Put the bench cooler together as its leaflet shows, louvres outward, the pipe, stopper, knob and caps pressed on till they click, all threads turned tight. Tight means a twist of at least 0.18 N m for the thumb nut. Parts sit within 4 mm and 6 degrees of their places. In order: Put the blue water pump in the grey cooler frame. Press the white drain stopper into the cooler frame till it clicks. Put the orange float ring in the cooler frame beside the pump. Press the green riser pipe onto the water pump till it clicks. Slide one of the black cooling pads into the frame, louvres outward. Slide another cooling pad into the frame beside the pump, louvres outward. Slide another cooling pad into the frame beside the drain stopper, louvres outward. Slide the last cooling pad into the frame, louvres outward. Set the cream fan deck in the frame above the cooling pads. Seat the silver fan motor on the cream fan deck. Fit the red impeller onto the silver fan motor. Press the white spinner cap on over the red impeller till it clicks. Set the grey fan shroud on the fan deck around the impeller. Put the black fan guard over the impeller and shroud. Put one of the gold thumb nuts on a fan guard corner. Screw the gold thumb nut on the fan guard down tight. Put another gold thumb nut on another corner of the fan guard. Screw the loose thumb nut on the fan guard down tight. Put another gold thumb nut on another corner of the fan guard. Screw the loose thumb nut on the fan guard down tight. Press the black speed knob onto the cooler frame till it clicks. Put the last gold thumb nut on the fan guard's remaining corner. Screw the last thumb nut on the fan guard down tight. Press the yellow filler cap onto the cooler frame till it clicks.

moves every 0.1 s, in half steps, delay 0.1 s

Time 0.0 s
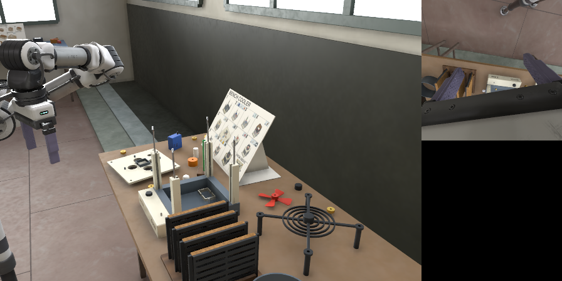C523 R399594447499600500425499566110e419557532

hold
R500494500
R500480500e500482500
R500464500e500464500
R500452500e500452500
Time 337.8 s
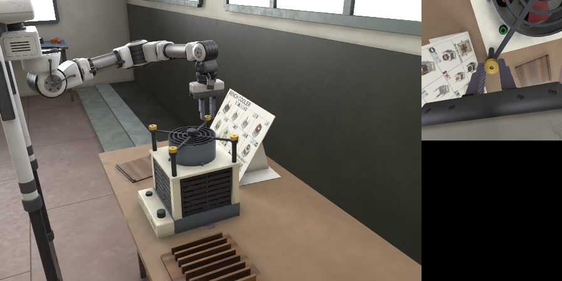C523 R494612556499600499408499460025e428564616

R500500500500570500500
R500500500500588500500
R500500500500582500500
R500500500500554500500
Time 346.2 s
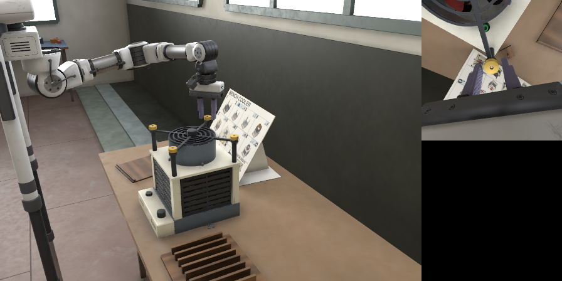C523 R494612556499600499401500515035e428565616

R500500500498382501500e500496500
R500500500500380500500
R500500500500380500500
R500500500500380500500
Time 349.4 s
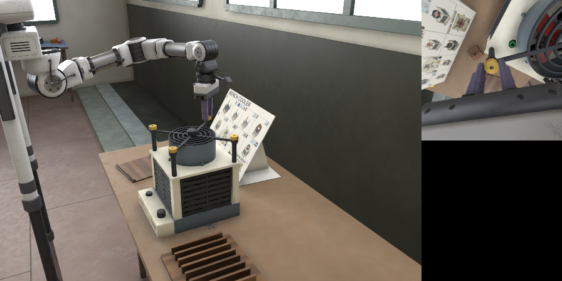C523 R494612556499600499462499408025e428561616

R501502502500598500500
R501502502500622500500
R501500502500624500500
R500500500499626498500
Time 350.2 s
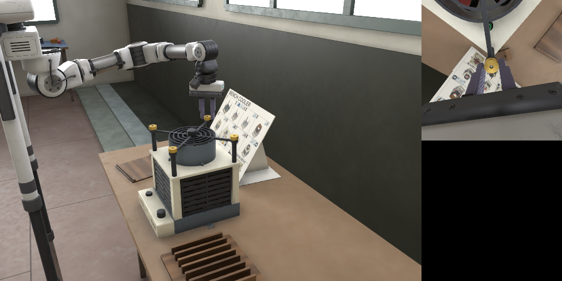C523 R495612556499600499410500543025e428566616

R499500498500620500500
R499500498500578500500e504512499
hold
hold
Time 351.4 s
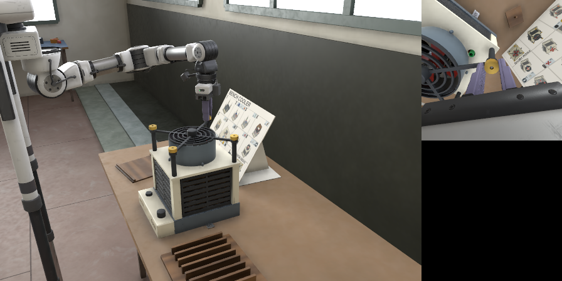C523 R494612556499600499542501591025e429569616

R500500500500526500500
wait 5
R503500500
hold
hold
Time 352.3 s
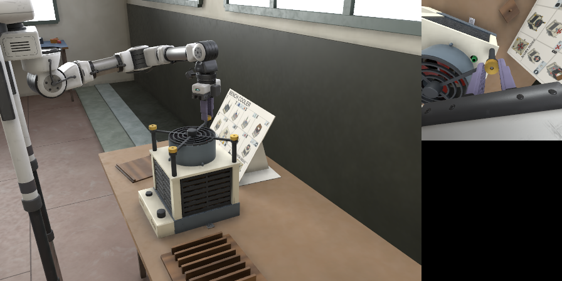C523 R494612556499600499552502585024e429569616

R503500500502502499500
R503500500502502499511
R503500500500504500500
R503500500499498498500
R502502499500458500500
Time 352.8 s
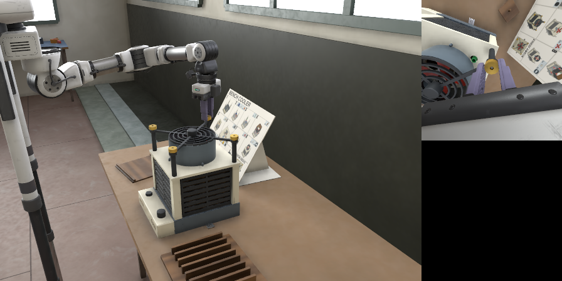C523 R495612556499600499554501584035e429569616

R500500500500412500500e500500500
R500500500500386500500
R498500501500382500500
R500500500500380500500
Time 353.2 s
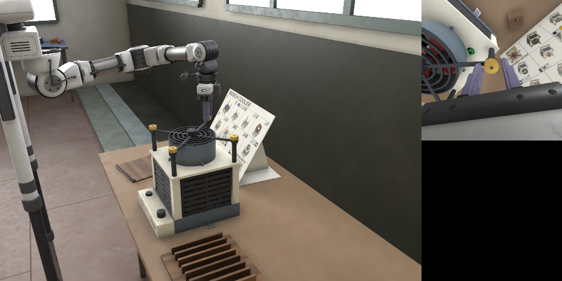C523 R495613556499600499496501600035e429568616

R500500500500380500500
R500500500500380500500
R500500500500382500500
R500500500500382500500e500498500
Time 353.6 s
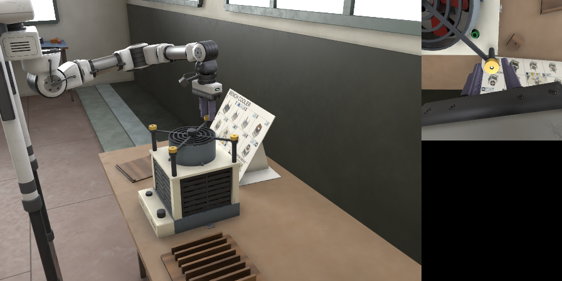C523 R495613556499600499422500563035e429566616

R500500500500380500500
R500500500500380500500
R500498500500380500500
R500500500500380500500
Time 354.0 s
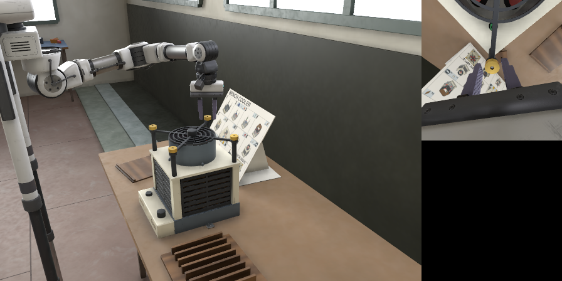C523 R495612556499600500401499484035e429564616

R500500500500380500500
R500500500499380498500
R500500500499380498500
R498500501500382500500
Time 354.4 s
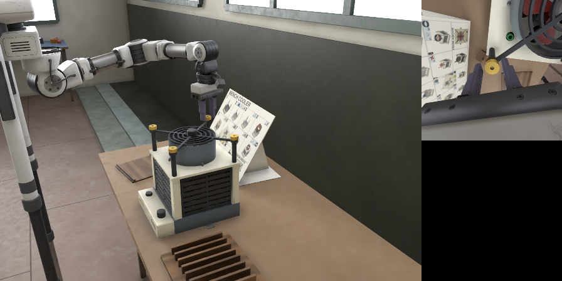C523 R495612556499600499447499415035e428562616

R500500500500382500500
R500500500500380500500
R500500500500380500500e499490498
R501500502500380500500
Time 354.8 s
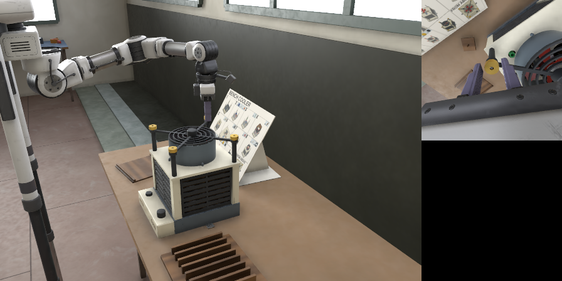C523 R494613556499600499529500404035e427559616

R500500500500380500500
R500500500500380500500
R500500500500382500500
R501500502500382500500
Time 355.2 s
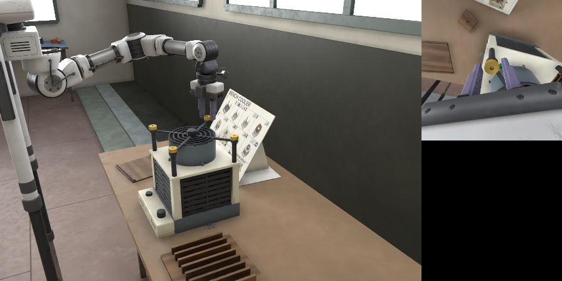C523 R494613556499600500591501458035e427555615

R500498500500388500479
R500500500500424500500
R500500500499472498500
R500500500500538500500
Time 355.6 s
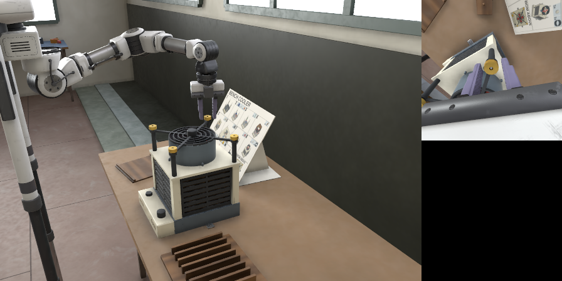C523 R495613556499600499598501521035e426552615

R500500500500592500500e504522505
R503500500500620500500
R503500500500626500500
R503500500500626500500
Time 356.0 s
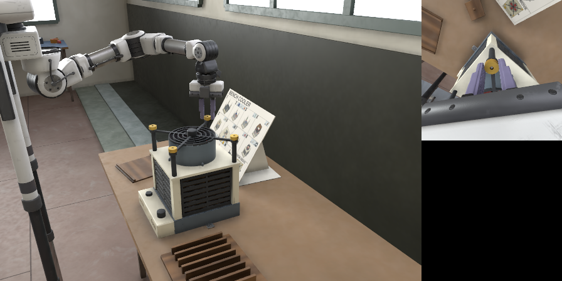C523 R494613556499600499592501461025e427556615

R502500499500626500500
R500500500499624498500
R499500498499626498500
R500500500500626500500
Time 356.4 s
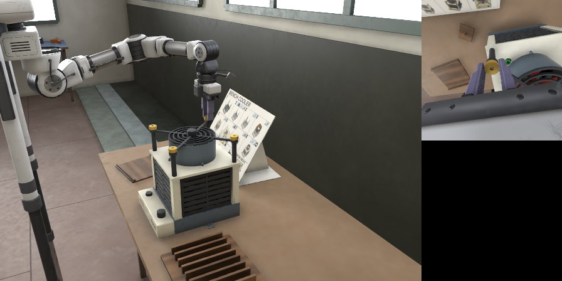C523 R495612556499600499528499404025e428560616

R500500500502618499500
R498500501500578500500
R498500501500534500500
hold
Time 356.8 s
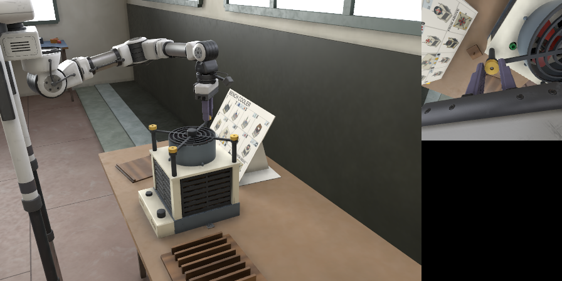C523 R494612556499600499463499407025e428561616

hold
R501500502500550500500e501514502
R501500502500598500500
R501502502500622500500
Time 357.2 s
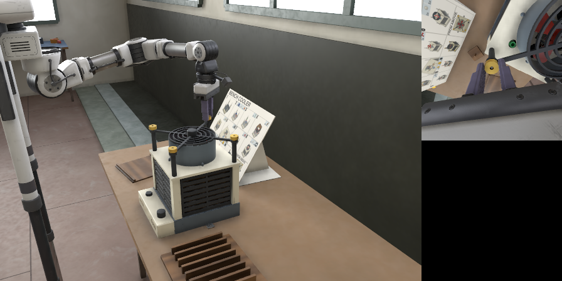C523 R495612556499600499443499418024e428563616

R501502502500624500500
R501502502500626500500
R501500502500626500500
R501500502502626499500
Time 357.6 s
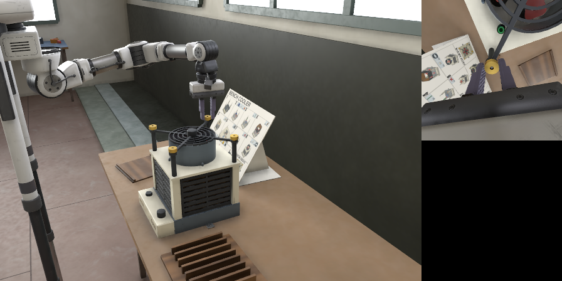C523 R494612556499600499400499491024e429565616

R501500502500626497500
R502500499500628500500
R500500497500618500500
R499500498500578500500
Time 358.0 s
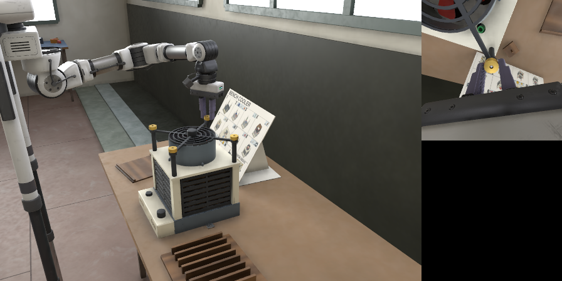C523 R495612556499600499429500570024e429566616

hold
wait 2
R500500500500502500510
hold
hold
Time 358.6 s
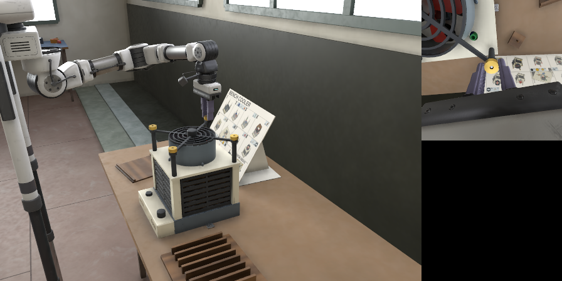C523 R495612556499600499447500585024e429567616

hold
hold
hold
R500494500
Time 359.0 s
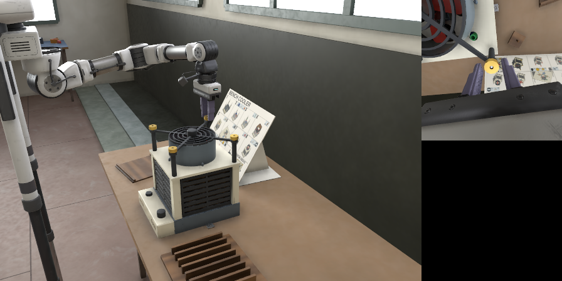C523 R495612556499600499447500585034e429567616

R500484500
R499476506
R497474515
R494478538
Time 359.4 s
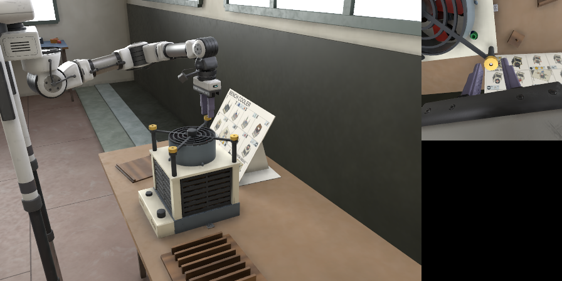C523 R494608557499600499447500585034e428565616

R491484566e466476537
R486492592e452474548
R483498608e445490556
R482506613
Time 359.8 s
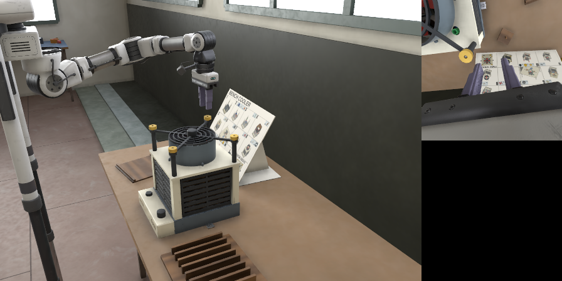C523 R492606574499600499447501585034e419561625

R483516615
R482526613
R484532612
R485538611503498495500
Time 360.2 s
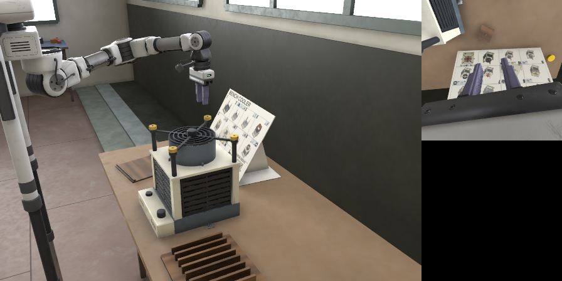C523 R488611597500600498448501585034e408565635

R487544610509494488500
R489548608514492482504
R493550610515490478500
R495550611517490476507
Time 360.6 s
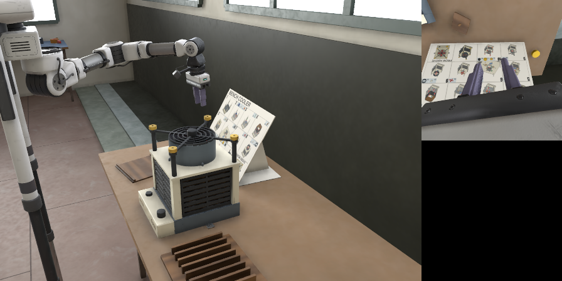C523 R486620620511599506443501582034e394569643

R500550610517490476500
R503548610515492480509
R507548609510494487500e467534513
R509546608505496493503e482534506
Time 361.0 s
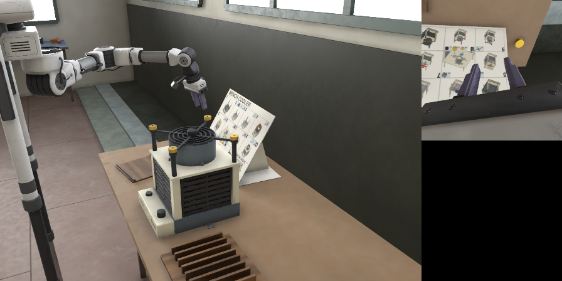C523 R487630642524596517439501579044e384575648

R513548607e500532500
R518552603
R520562594
R517578580500500500505
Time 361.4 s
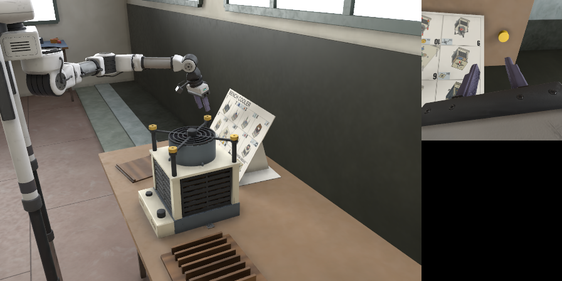C523 R490642663524596517438502578047e386582647

R515592564
R510600545
R507602525
R504584512
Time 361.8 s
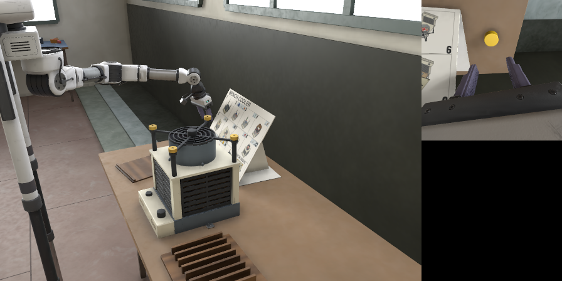C523 R492661673524596517438502578052e391591644

R502560503
R500532500
R500514497
hold
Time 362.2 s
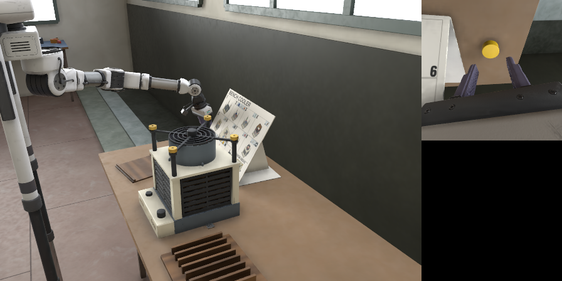C523 R492670673524595517438502578052e392595643

hold
hold
R498510501
R497524500
R497540500
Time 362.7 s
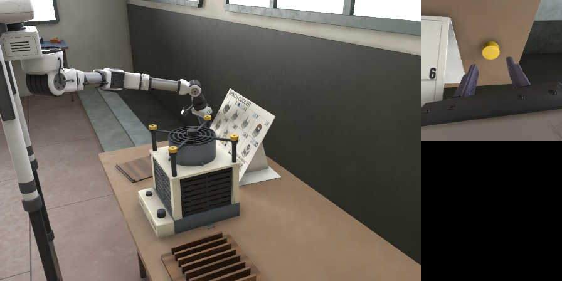C523 R492672673524595517438502578052e392597642

R500546500
R500542500
R500530500503500500500
R500516500
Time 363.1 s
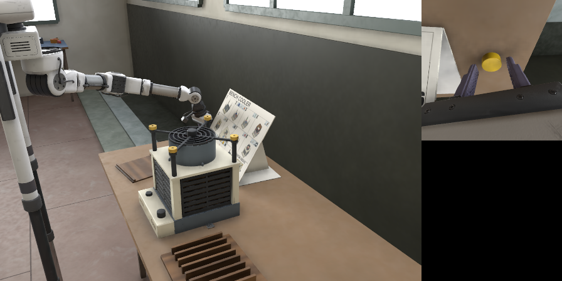C523 R492680674524595517438501578052e394600641

hold
R500500500
R500500500500500500472
hold
R500500500
hold
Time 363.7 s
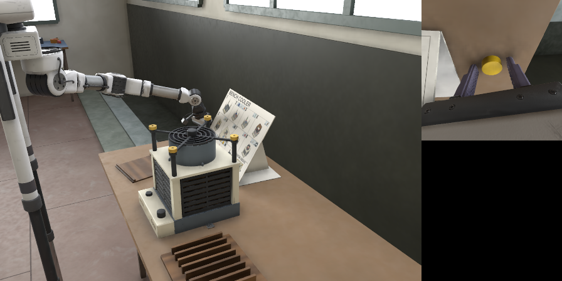C523 R492681673524595518438501578052e394601640

hold
hold
R500498500
R499490498
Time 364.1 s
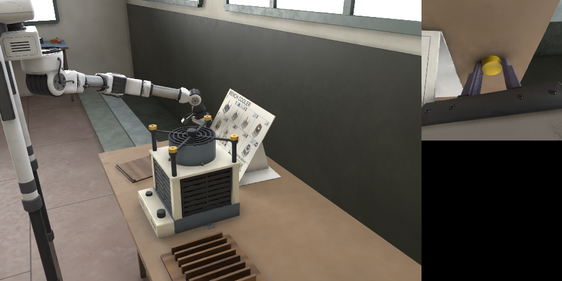C523 R492681673524595518438501578035e394601640

R496480498
R484468492e473494514
R469458486e456486522
R455452479
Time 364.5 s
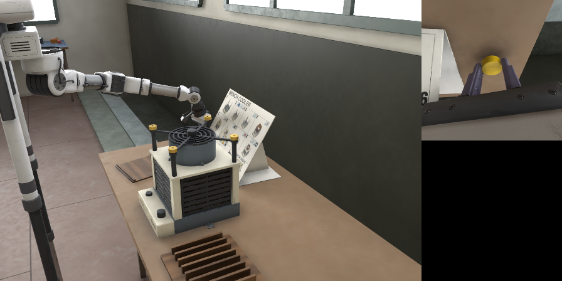C523 R490676672524595518438501578035e389599643

R449450471
R446460451
R447470432
R446480415
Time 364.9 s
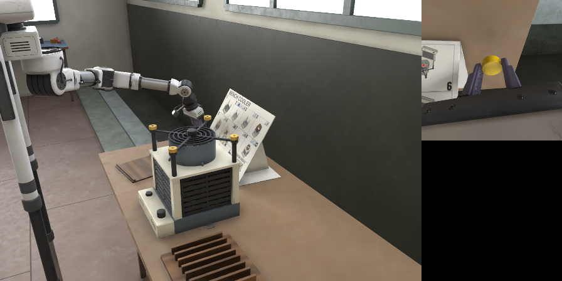C523 R480667665525595519438501578035e375594648

R447486404e449496510
R450492397498504501500e458504505
R453496395498506501500
R456496395498510501500
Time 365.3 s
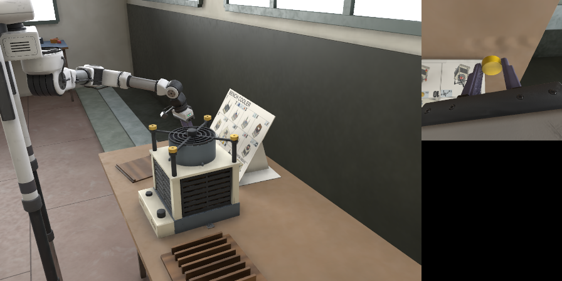C523 R469663645525595518439501579035e366593650

R454498393498512501500
R456500392498514501500
R457500391498516501500e492510499
R459502393498516501500e498514497
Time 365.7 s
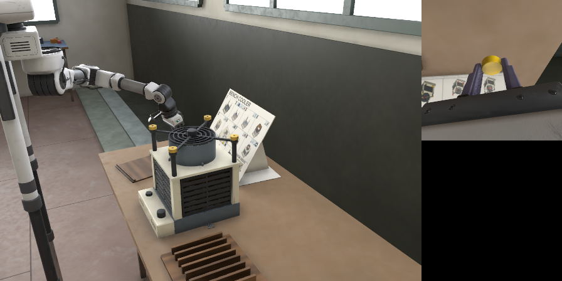C523 R460663624526595516446501584035e363593650

R459502393498516501500e505514496
R460502394500514500500e515512496
R460504394500512500500e523516494
R461504393e537522492
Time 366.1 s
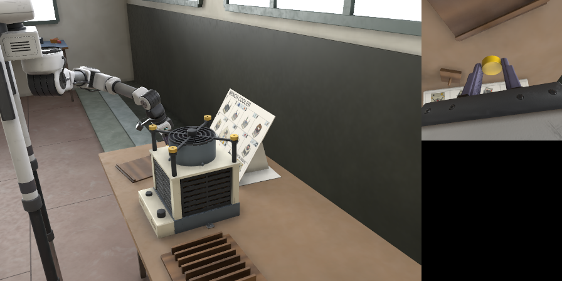C523 R452663602528595513455501589035e365597649

R461502393e549528487
R461502393e559532481
R463502392e570536476
R466500392e578542467
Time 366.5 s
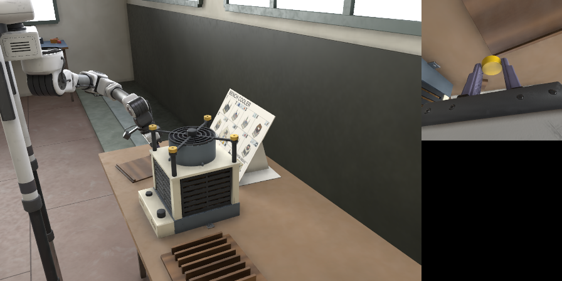C523 R443663580528595512457501590035e377603646

R466500392e586546458
R469500389e604528451
R472498390e629492441
R479496389e648462429
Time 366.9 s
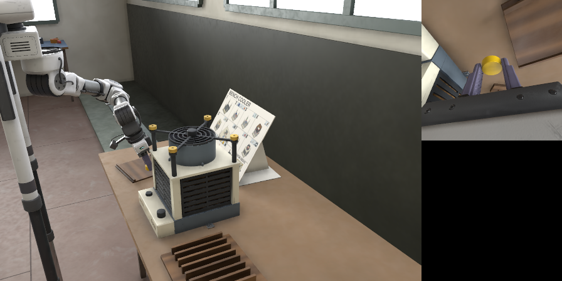C523 R437663558528595512457501590035e398608636

R486494392e647448412
R497490403e622458409
R509486414e596462415
R527484425e575464423
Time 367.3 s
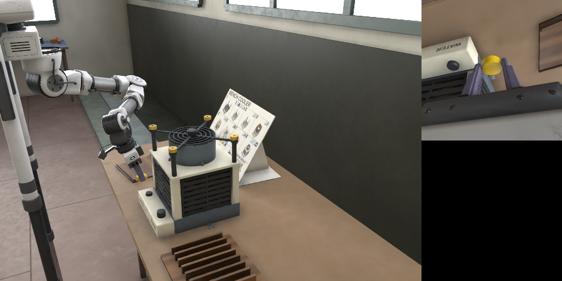C523 R434661537527595513457500590035e424599618

R542486434
R539494449
R527506466
R515514483
